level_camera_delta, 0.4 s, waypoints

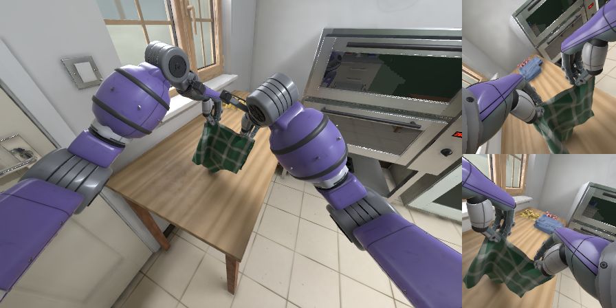R 38 269 416, -29 93 21, 34 -11 93, 0, tips 16 46 121, 20 59 125, 4 54 124, -13 53 122. L -59 250 462, 1 100 7, -57 6 -82, 0, tips 16 -44 121, 20 -59 125, 4 -58 125, -13 -53 122. Base. Head 0 40. Camera 1315, 0 64 77, 100 0 0

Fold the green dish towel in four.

R497503500512500522500t503519490i499483493m501494497r500500500 L503480496511500522500t503480490i500516493m501508496r500500500 B500500500 E500500
